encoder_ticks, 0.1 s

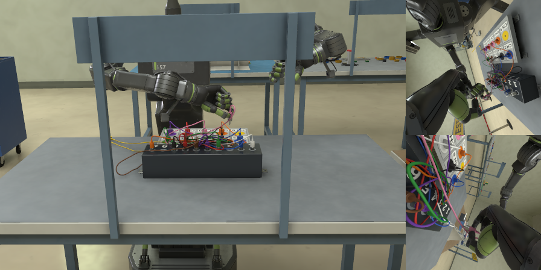R joints 78 0 -81 55 -39 59 30, 497 221 193, 29 84 -45, -94 33 1, 1, tips 19 34 107, 18 55 110, 7 45 62, -10 44 55, -22 42 50. L joints 37 95 -37 94 160 -81 -157, 398 371 271, 67 -56 -49, 64 77 0, 13, tips 18 -27 106, 17 -67 108, 6 -43 74, -10 -40 66, -22 -39 59. Torso joints 453. Base. Camera 1732 176 530, -95 -4 -31, -3 100 -2
2937,2050,1123,2677,1601,2720,2395,1,19,34,107,18,55,110,7,45,62,-10,44,55,-22,42,50,2466,3125,1631,3115,3867,1132,258,13,18,-27,106,17,-67,108,6,-43,74,-10,-40,66,-22,-39,59,453,0,0,2048

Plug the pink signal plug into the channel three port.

2912,2046,1119,2666,1592,2715,2366,0,20,50,98,23,37,97,7,46,61,-10,44,55,-22,42,50,2466,3125,1631,3115,3867,1132,258,13,18,-27,106,17,-67,108,6,-44,73,-10,-40,66,-21,-39,59,453,0,0,2048
